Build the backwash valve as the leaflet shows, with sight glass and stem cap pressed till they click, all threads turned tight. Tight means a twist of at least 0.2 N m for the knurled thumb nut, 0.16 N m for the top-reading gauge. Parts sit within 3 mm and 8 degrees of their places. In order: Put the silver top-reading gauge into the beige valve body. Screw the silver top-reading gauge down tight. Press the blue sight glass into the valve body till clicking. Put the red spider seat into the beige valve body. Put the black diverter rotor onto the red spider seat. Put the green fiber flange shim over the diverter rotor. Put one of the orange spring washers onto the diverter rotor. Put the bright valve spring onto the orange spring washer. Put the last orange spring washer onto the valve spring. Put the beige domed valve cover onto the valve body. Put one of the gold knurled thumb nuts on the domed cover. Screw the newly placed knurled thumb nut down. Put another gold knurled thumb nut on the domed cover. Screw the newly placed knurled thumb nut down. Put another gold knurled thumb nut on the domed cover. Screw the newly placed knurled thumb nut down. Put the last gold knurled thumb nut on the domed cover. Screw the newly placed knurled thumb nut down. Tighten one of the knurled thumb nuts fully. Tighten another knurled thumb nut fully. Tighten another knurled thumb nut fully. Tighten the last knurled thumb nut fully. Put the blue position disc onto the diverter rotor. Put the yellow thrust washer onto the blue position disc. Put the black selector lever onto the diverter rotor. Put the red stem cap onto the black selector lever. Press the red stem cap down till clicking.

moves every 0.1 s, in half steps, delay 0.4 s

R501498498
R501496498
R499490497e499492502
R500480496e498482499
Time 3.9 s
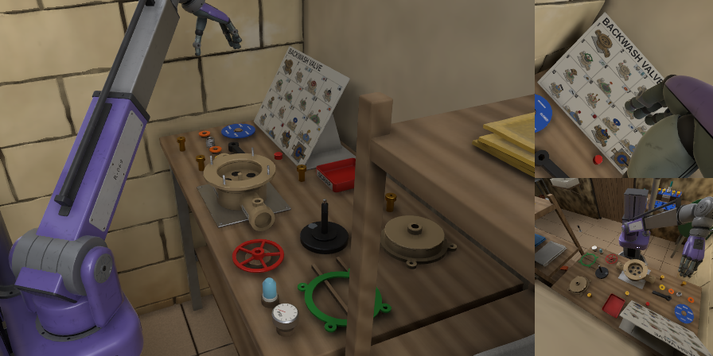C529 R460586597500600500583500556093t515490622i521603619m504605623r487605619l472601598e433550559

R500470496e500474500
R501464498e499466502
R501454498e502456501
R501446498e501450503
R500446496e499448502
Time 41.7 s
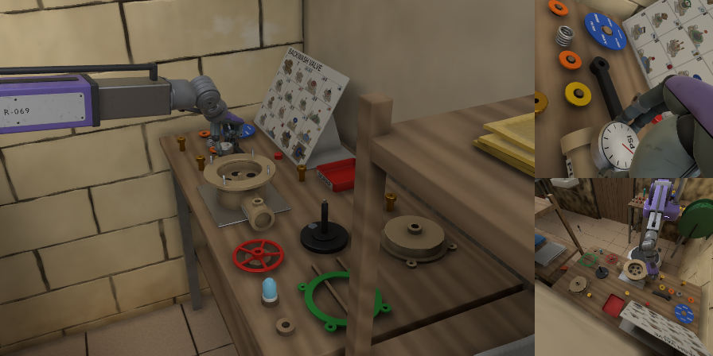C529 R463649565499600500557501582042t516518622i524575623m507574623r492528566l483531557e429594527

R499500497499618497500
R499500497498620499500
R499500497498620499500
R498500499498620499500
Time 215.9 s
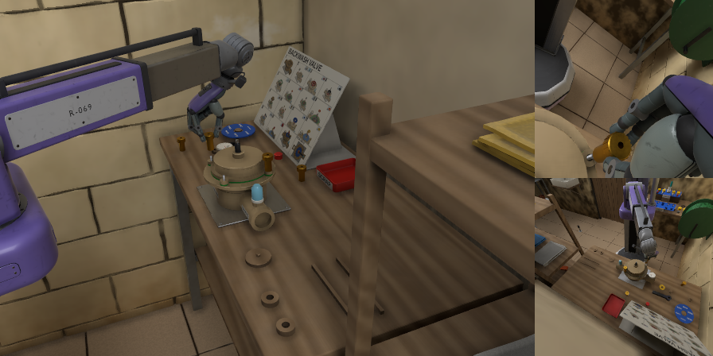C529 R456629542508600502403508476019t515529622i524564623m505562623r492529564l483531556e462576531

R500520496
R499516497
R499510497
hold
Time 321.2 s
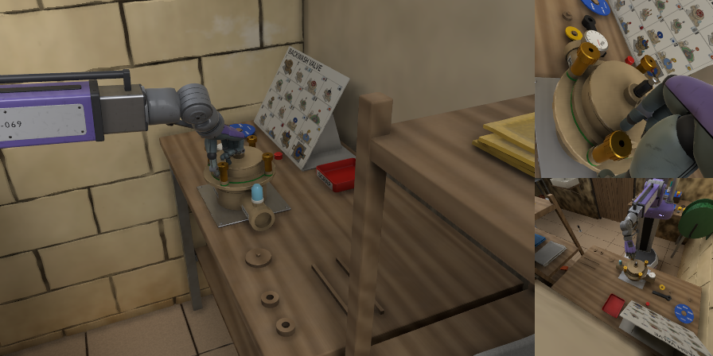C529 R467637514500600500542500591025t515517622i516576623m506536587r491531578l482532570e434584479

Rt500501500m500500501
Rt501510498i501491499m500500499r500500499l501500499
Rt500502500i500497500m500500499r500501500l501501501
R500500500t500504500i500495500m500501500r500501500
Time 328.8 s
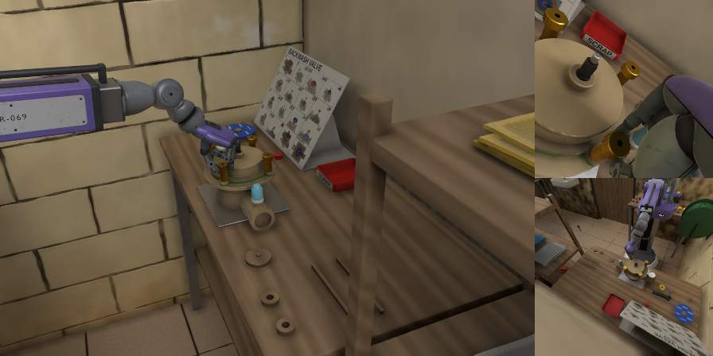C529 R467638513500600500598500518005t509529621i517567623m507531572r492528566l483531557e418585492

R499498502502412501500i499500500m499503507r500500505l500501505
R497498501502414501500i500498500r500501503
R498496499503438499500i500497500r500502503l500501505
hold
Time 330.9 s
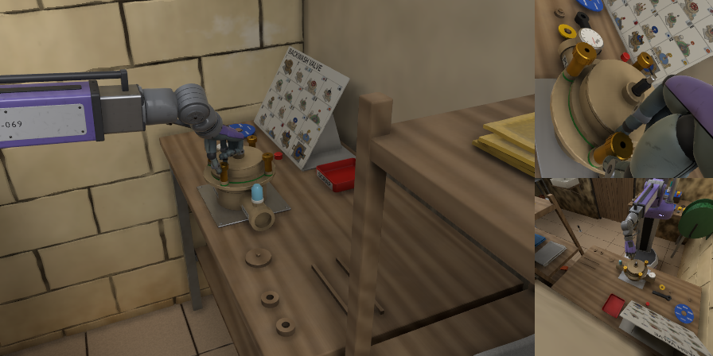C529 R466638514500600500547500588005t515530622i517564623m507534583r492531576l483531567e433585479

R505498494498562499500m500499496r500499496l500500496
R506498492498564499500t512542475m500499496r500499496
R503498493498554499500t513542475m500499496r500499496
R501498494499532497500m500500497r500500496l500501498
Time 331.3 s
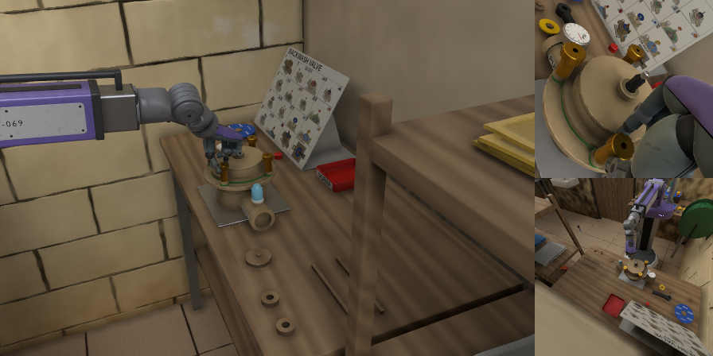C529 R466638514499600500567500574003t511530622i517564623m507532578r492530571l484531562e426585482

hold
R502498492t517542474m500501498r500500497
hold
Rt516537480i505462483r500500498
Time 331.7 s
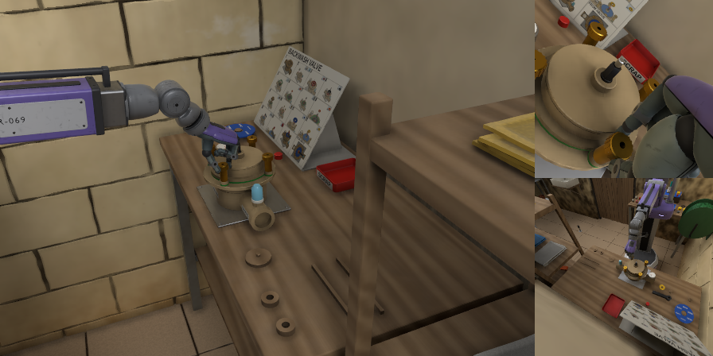C529 R467638514499600500590500543002t508531621i517564623m507531574r492528567l483531558e421585487

Rt507517494i501483495r500500499
Rt496499500i501500500m500499501r500500501
Ri501501500
R498498499499498502500t496499499i501501500
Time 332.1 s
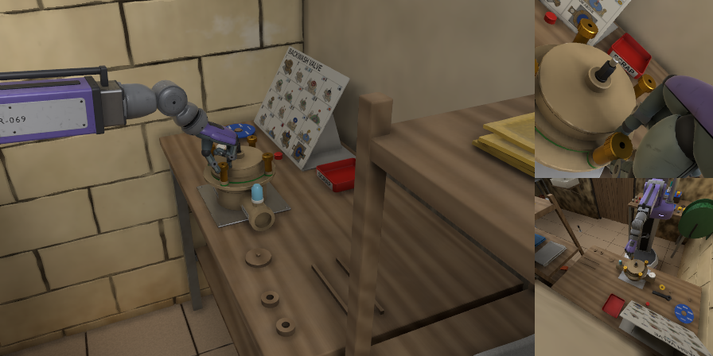C529 R467638514501600500591500541002t510531621i517564623m507532571r492529565l483531556e421585487

Rt498499499i501500500
R498498499502496501500t500498500i501501500
R497500503502476501500t501494500i500506500m500501503r500501502l500500502
R495500506500452500500t504491501i499511500m500502508r500501506l500500508
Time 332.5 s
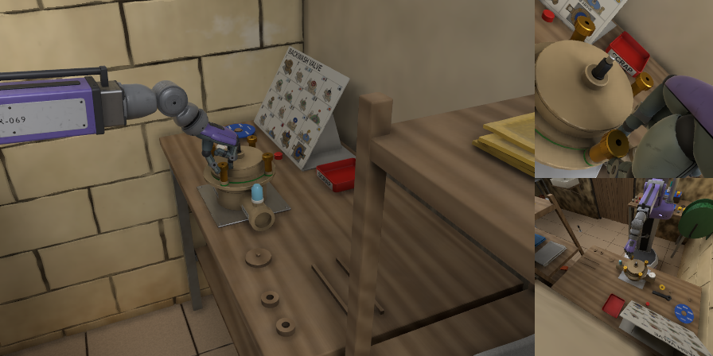C529 R467638513500600500591500541004t509529621i517566623m507531572r492529566l483531556e421584487

R497498505501456498500t505493501i498511500m500502509r499501506l499500510
R500496500501478498500t505496501i498505500m500503509r500500506l499500505
Ri498500500m500503507r500500504l500500505
Rt502500500i499497500r500501503l500500505
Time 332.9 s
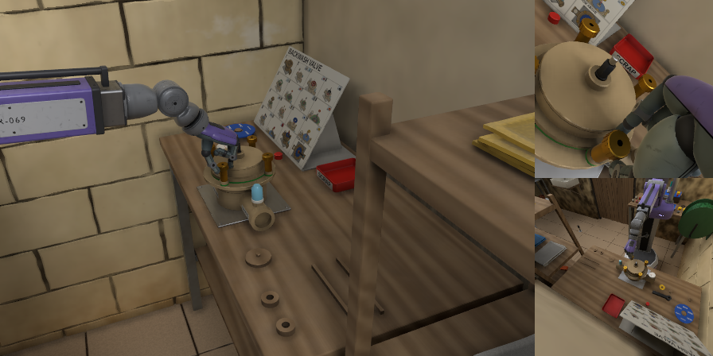C529 R466638514499600500586501551010t509526621i518570623m507532574r492529567l483531557e423585485

Ri499497500r499502504l500501506
Rt501504500i500498500m500501502
Rt501507500i500495500
R498500499t500510500i500492500
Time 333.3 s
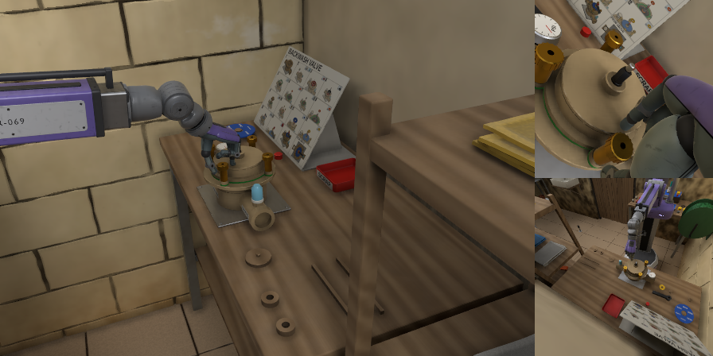C529 R466637514500600500577500564021t514520622i515577623m507535584r492529574l482531566e424584483

Rt500511500i500490499
Rt500506500i501489499
Rt501506497i501493499m500500499r500500499l501500500
Rt503522490i504478494m500499496r500499496l501500497
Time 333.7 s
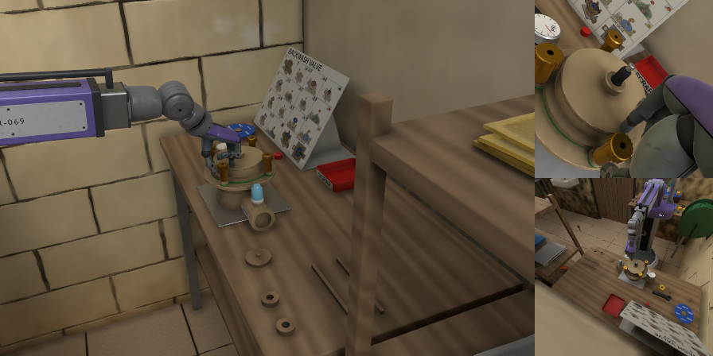C529 R466637514500600500577500563014t515525622i515573623m507536587r491531578l482532570e424585483

Rt505536480i507463484m500498496l502499496
Rt506540477i508459480m500498496r500499496
Rt507541476i508458479m500498496r500499496l502499496
R501498498499508502500t507541476m500498496r500499496l501499496
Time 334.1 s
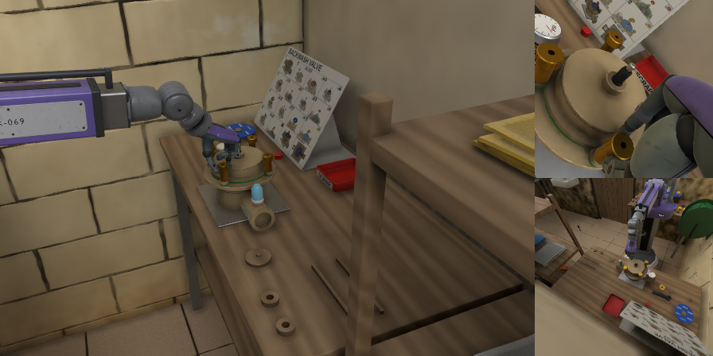C529 R466638514500600500577500563007t515529622i515566623m507536586r491532578l482532570e424585483

R502498496499532502500m500499496r500499496l501499496
R502498496500552500500m500499496r500499496l501499496
R501498494500562500500m500499496r500499496l501500497
R502498492500564500500t511541476m500499496r500499496
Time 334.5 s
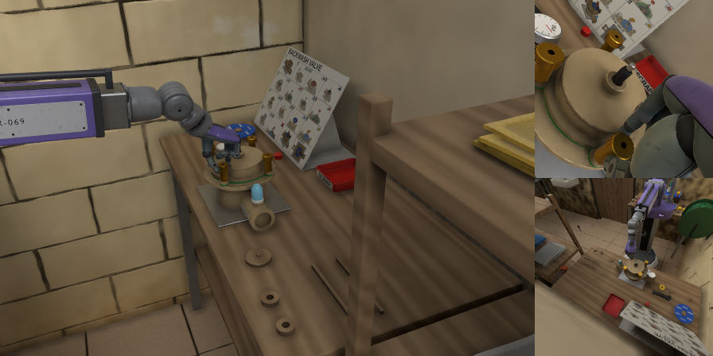C529 R466638514500600500578500563004t515530621i516564622m507534581r491530574l483531565e424585484

R502498490498564499500m500499496r500499496l500501499
R501498487498554499500t516541476m500499496r500500496l500501499
R501498487498532499500
Rt517540476m500500497r500500496l500501499
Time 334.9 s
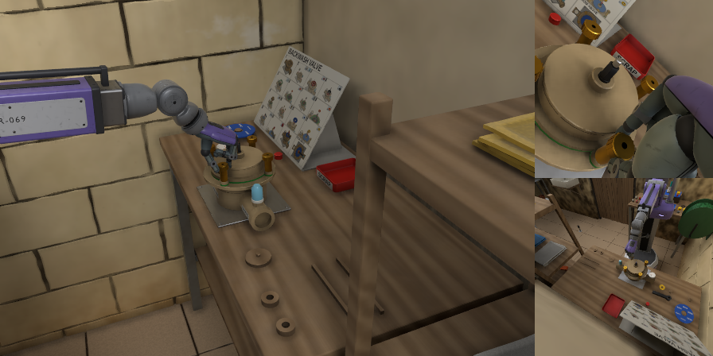C529 R466638515499600500594501533002t508531621i517564623m507532576r492529570l484530560e419584491

R498496505500502500500t516535478m500501498r500500496
R494496513t511524485i508463479
Rt508518489
Rt507511494i506472486m500500502r500500501l500500502
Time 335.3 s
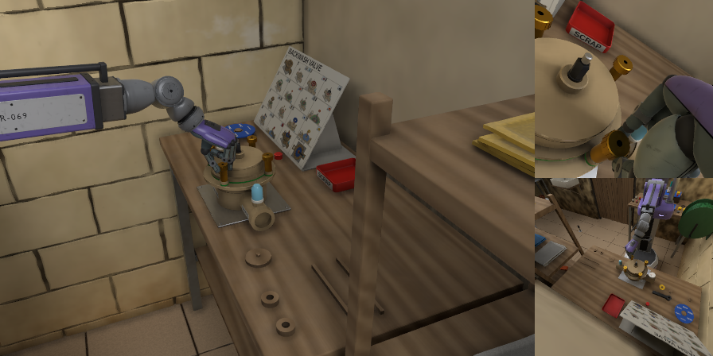C529 R467638512500600500600500503000t508540618i516560622m507531572r492529567l483531558e418585494

Rt505491504i501493497m500499507r500501505l500500505
Rt504473509i499512502m499503514r500501506l500500510
Rt504469509i498516502m499501510r499503511l500500508
Rt506465510
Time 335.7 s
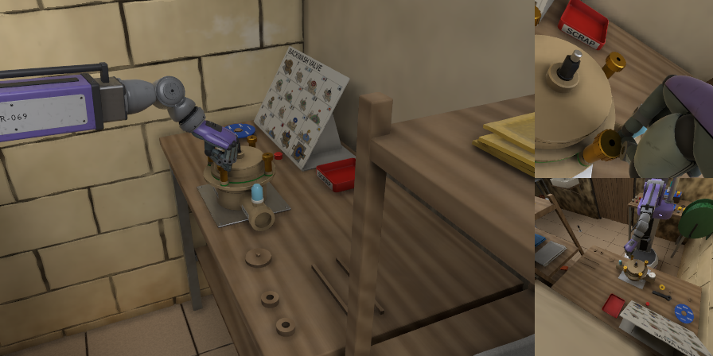C529 R468638511500600500600500502000t511553613i517557621m507533570r492529565l483531557e418585495

Rt508462509i499508500m500501507r500501504
Rt511458509r500500502l500501505
Rt516463505i500501500m500501503r500500501
Rt504496500m500501503
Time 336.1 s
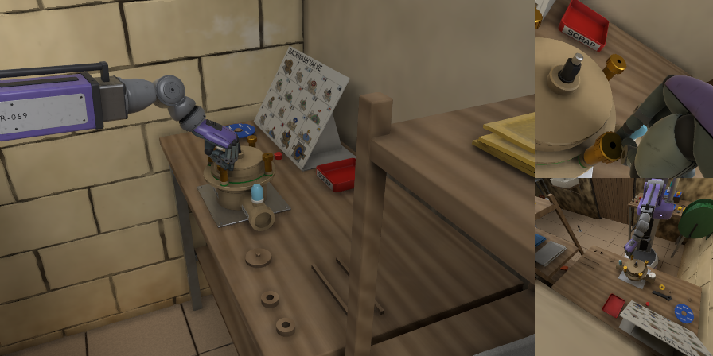C529 R468637512500600500600500502000t508547613i515569623m506534575r491530574l482531565e418584495

Rt497511500m500501503
Rt495516500m500501503l500501501
Rm500501503
Rt499505499
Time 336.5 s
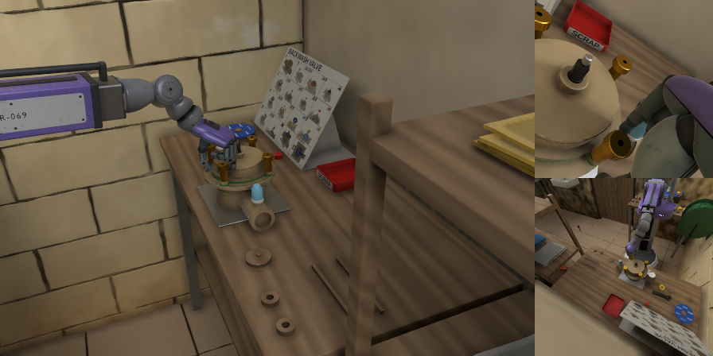C529 R466638514500600500600500503034t520505622i515574623m506535581r491531578l482532569e418584496

Rm500500502
hold
hold
hold
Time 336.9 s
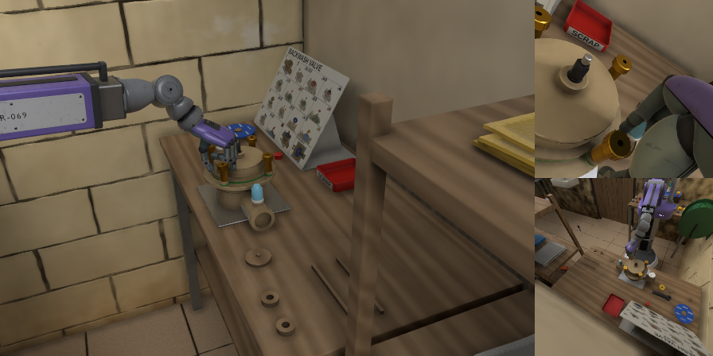C529 R466638513500600500600500503020t515520623i515574623m506536585r491532579l482532570e418584495

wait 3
R500484500
R502466501500498500500
R506438516500484500500
R516416536500464500500
R528422563500440500500
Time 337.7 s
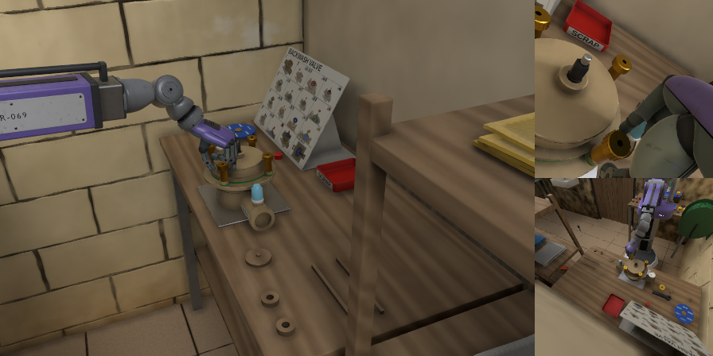C529 R467637513500600500600500503018t515522622i515574623m506536586r491532579l482532570e418584496

R540448586502418501500
R545478602502404501500
R547500603502402501500
R545524602503402499500
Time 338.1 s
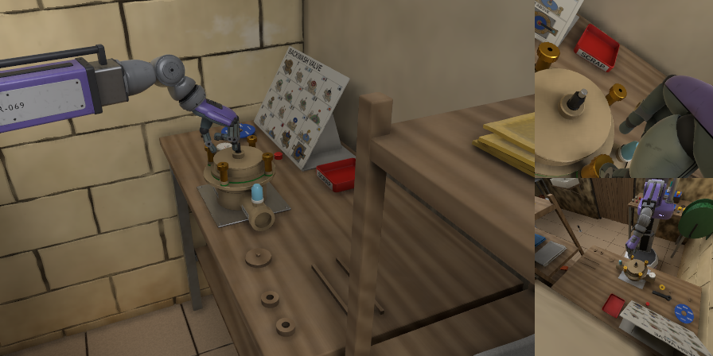C529 R469623520500600499597501526018t515522622i515574623m506536586r491532579l482532570e422572497

R545544600504408500500
R535560573504432500500
R520568542504458502500
R507562514502482501500
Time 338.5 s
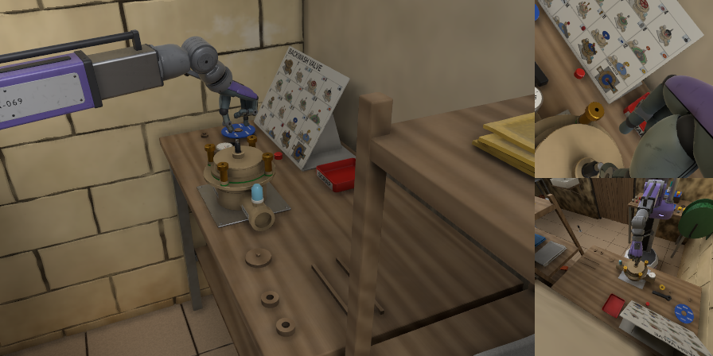C529 R479622542500600498559502580018t515522622i515574623m506536586r491532579l482532570e443571505

R501548503
R499526497
hold
hold
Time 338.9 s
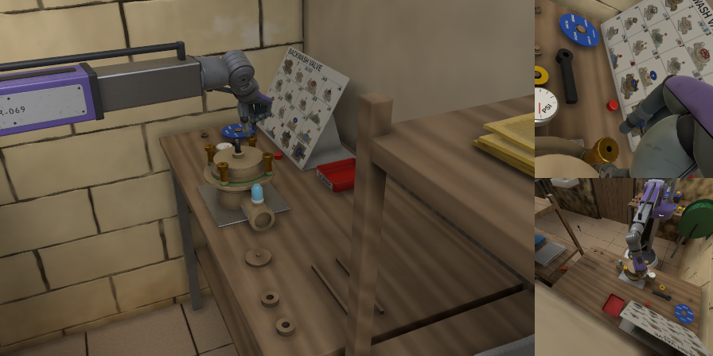C529 R484634552500600499529501596018t515522622i515574623m506536586r491532579l482532570e457582513

hold
R498498499
hold
hold
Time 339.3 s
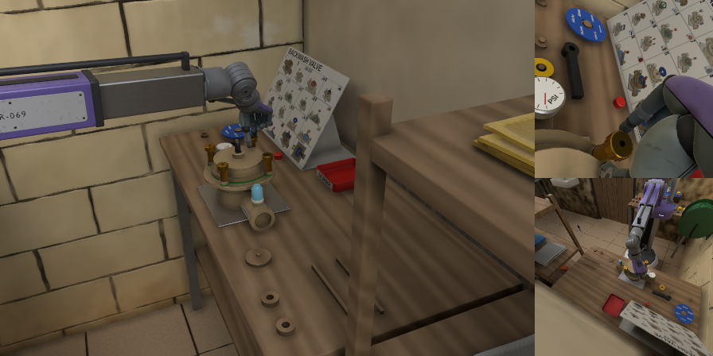C529 R484638552500600500529500596018t515522622i515574623m506536586r491532579l482532570e457585512

R498496499
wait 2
R499498497
hold
Rt500502500i500494499
Rt500505500i501491499
Rt500509500i501491499
R499496497t500511500i501492499
R500496496500508500500t500501500i500503501
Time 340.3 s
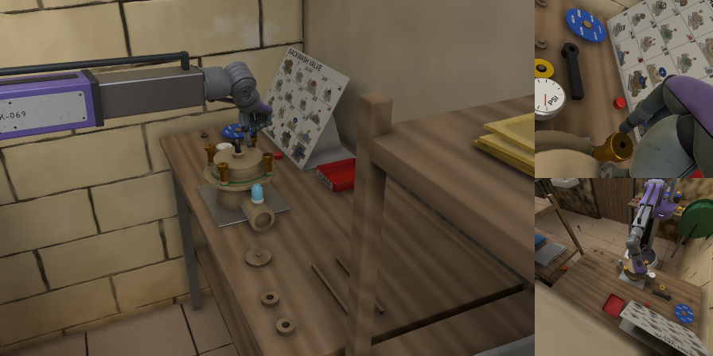C529 R483638553500600500529500596017t515522622i515572623m506536586r491532579l482532570e457585513

R500498496500530500500t501512496i501489498m500499498r500499497l500500499
R499498497500550500500t503525488i504473491m500498496r500499496l501499496
R496498498501560498500t505534482i507463484m500498496r500499496
R498498499501562498500t506532483i507464484m500498496r500499496l502499496
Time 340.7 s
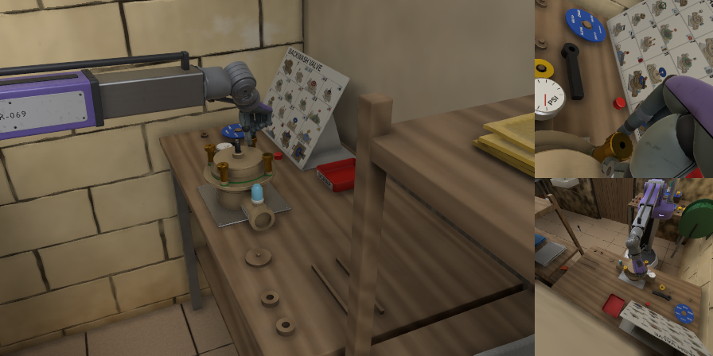C529 R484638552499600500530500595008t515528623i515567623m506536586r491532579l482532570e457585513

R496496498500562500500t508535482i507463483m500498496r500499496l502500496
R496496498498562499500t510535483i507463484m500499496r500499496l501500496
R496496498498562499500t513535482m500499496r500499496l501499496
R496496498498562499500t515535482m500499496r500499496l500499496
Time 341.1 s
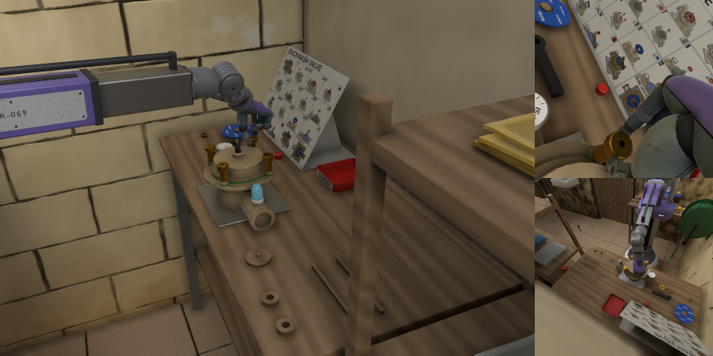C529 R484638552499600500564500577003t511531621i516564622m507534582r491530575l483531566e448585515

R497496497500564500500t517535482m500499496r500499496l500500496
R499496497498564499500m500499496r500499496
R499498497498562499500m500499496r500500496
R497496497498554499500t518535481m500500497r500500496l500500499
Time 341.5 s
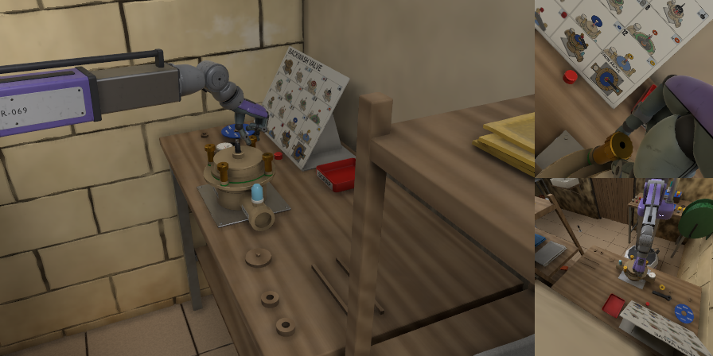C529 R484638552499600500590501544002t507531620i517564623m507533578r491529571l484530560e440585522

R497496497498532499500
Rt519536481i505464484m500501498r500500496
hold
R498498495500502500500t520536480m500501498
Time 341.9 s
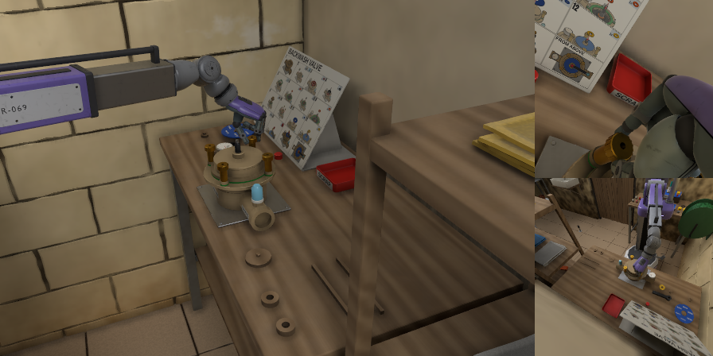C529 R484638553500600501600500504001t507531620i518564623m507531573r492529567l483531557e437585531

hold
hold
R499498497t518532484i504468487
R499498497499500502500t508514496i500486497r500500499
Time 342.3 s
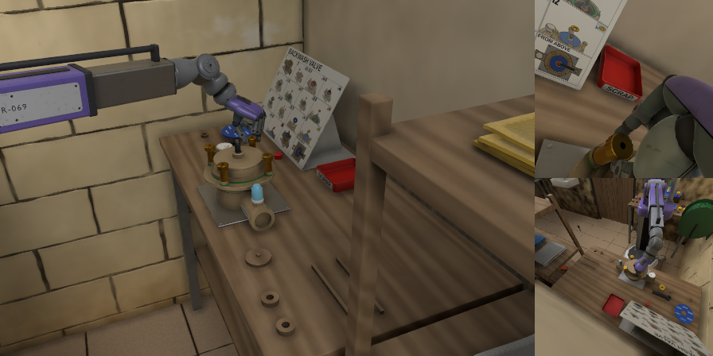C529 R484638553500600500600500499002t508531621i518564623m507532571r492528565l483531556e436585532

Rt499500500i500501500r500500501l501500500
Rt499500500r499500500l501500500
Rt500500499r500500499l499500500
R497498497500494500500t501500500i500501500r500500499l499500500
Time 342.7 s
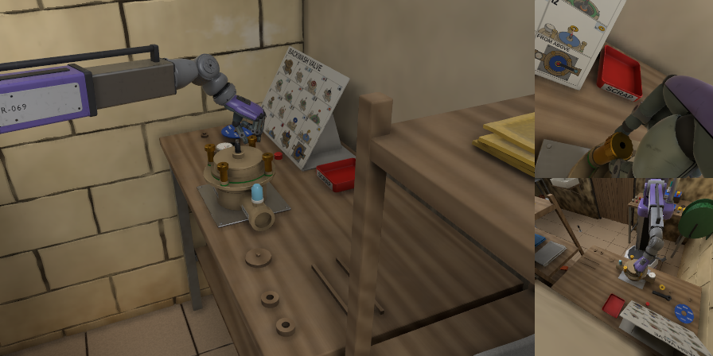C529 R484638553500600500600500499003t509531621i517564623m507533570r492528564l483531556e436585532

R499498497500464500500t501498500i500502500
R499498497500432500500t502493500i500506500m500500504r500500503l500500502
R499496497500414500500t504491500i499511499m500501510r500500505l501500508
R499496497502408501500t505494501i498508500m500502511r500502509l500501510
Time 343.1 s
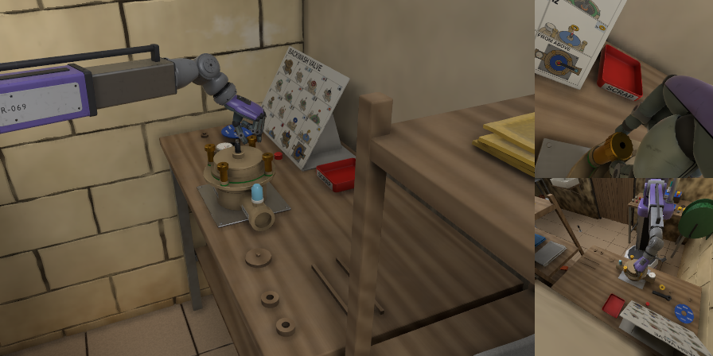C529 R483638552500600500600500500006t508529621i518566623m507533570r492528565l482531556e437585532

R499496497502408501500t504497501i498504500m500502510l500501510
R501496498503412499500t503500501i499499500m500502507r500501504l500501506
R501496498503442499500i499497500r500501503
Rm500501503r499501503l500501502
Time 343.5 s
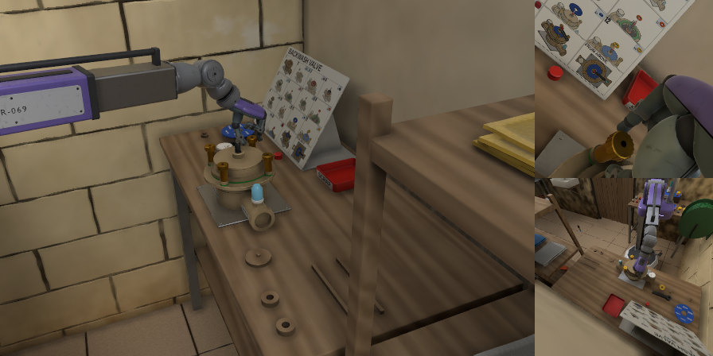C529 R483638552499600499586501551019t511521621i517576623m507533578r492529570l482531562e441585521

Rl500501502
Rt501500500l500501502
hold
hold
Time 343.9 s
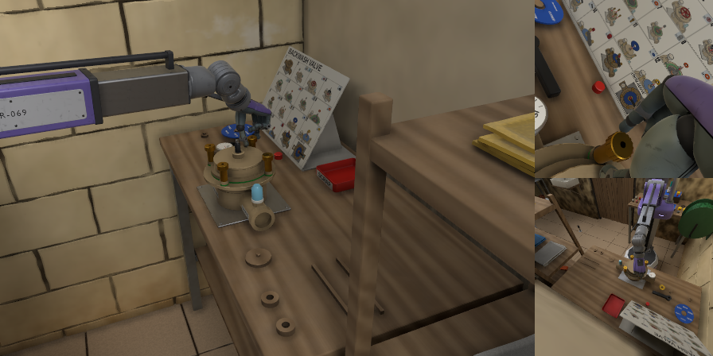C529 R483638552500600499558500582019t514521622i515574623m507535585r492531576l482532568e449585515

Rl500500501
hold
R499498497
hold
Rl501500501
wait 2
Rt500504500i500492500
Rt500507500i501490499
Rt500510500
Rt500511500i500499500
Rt501508497i501489498m500500499r500500498l501500500
Rt502522490i504472492m500499497r501499496l501500497
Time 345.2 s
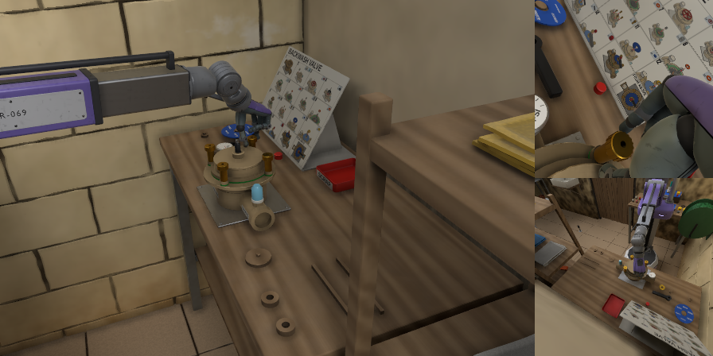C529 R483638552500600500558500582015t515523622i515570623m507536586r491531578l482532570e449585514

R501498498t505535479i508457480m500498496l501499496
Rt505538478i509456478m500498496r500499496l502499496
Rt505540477i509455477m500498496r500499496l502499496
Rm500498496r500499496l501500496
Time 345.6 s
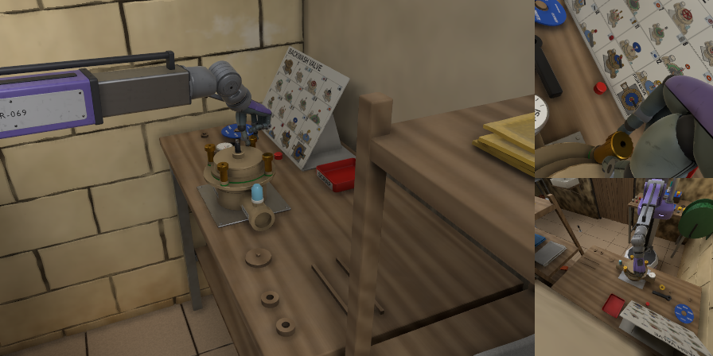C529 R483638552500600500558500582007t515530622i515567623m507536586r491531578l482532570e449585514

R499496497500512500500m500499496r500499496l501499496
R500496496500536500500m500499496r500499496l501499496
R500496496500554500500m500499496r500499496l501500497
R501496494500562500500m500499496r500499496l500500498
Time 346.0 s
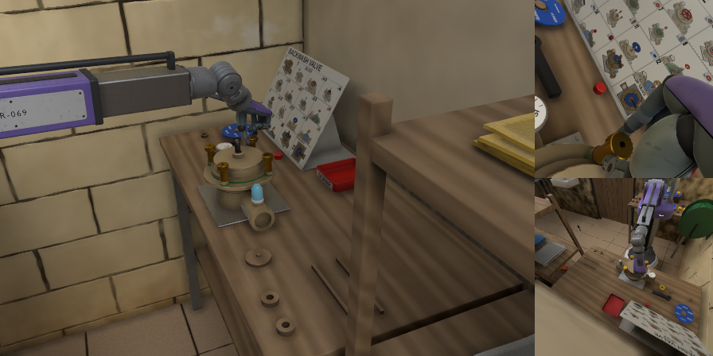C529 R484638552500600500558500582004t516530621i516564622m507533581r492530573l484531564e449585514

R502496492500564500500t509539477m500499496r500499496l500501498
R502496490498562499500
R503496488498550499500t514539478m500500497r500500496l500501499
R503496488498528499500
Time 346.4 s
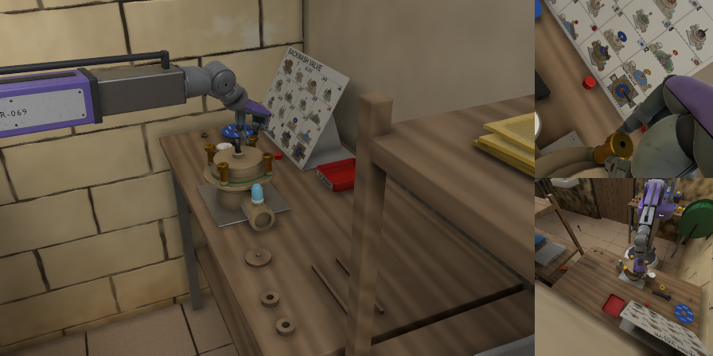C529 R483638553499600500577500564002t511531621i517564623m507532576r492529569l484530559e443585518

Rt517539478m500501498
hold
Rt511535481i507460481m500501498r500501497
Rt508528486i506470487m500500499r500500498
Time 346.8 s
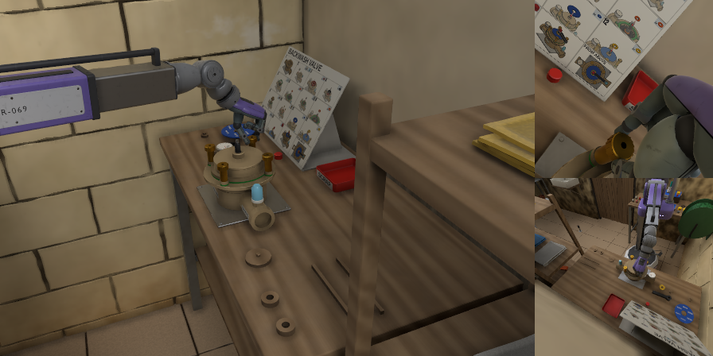C529 R483638553500600501595500531001t507532620i518564623m507531572r492528566l483531557e439585524

Rt501509497i501491498m500500501r500500499
Rt498499500i500503501r500500501
R495498506500498500500t498499500i500503501
Rt500499500
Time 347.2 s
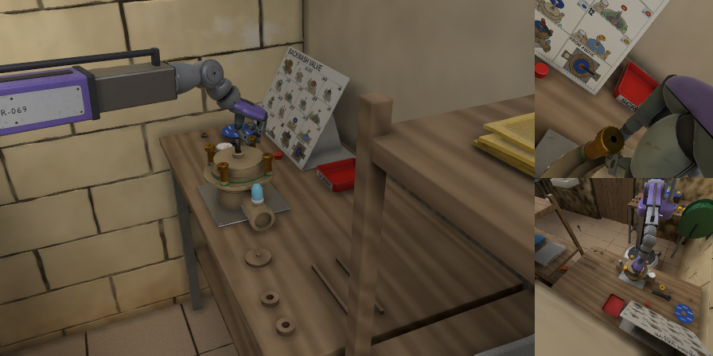C529 R485638550500600500596500529000t515533621i516560622m507532570r492529564l483531557e439585523

R497498503502496501500t501499500i501501500
R499498502502492501500t501497500i501502500
R498498504500466500500t502492500i501507500m500501503r500500503l500500503
R498498504500436500500t503489500i500512500m500502506r500499505l500500504
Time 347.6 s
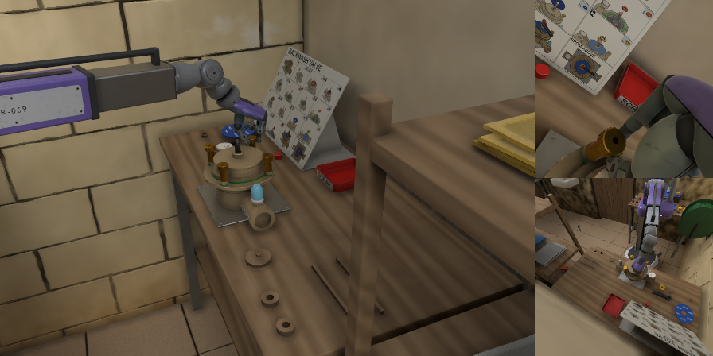C529 R484638551500600500596500529003t512531621i515565623m507532571r492529565l483531557e438585524

R497498501500418500500t502492500i499509500m500501506r499502509l499500509
R498498499502414501500t501497500i499504500m500500508r499502507l500500505
R498498499502412501500i499499500m499502510r499503507l499501508
R498496499502416501500t500501501i499497500m500501503l500501506
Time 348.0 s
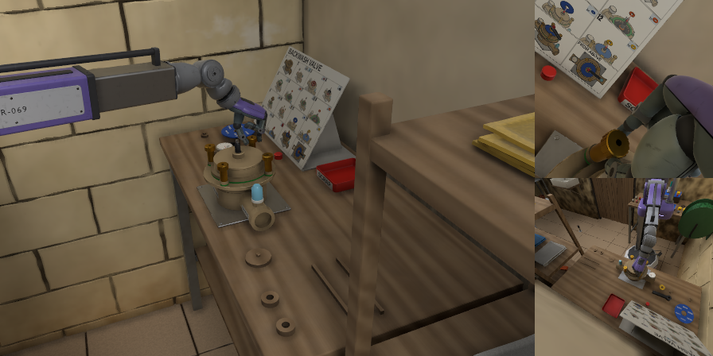C529 R484638552500600499590500544011t513525621i516569623m507533573r492529567l483531558e441585520

R498496499503444499500m500501503
Ri500499500m500501503
Rm500501503
Rm500501502
